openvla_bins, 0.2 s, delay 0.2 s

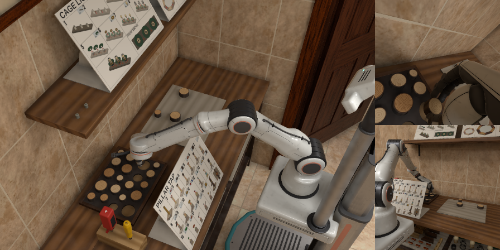R -220 153 1788, -2 64 77, -11 -76 64, 35, tips 22 39 177, 34 95 178, 9 95 178, -15 61 79, -31 59 72. Base. Camera 1523, 1 -67 -74

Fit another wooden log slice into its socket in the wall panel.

125 143 127 127 133 134 38 128 128 128 128 128 128 128 128 128 128 128 128 128 128 128 128 128 128
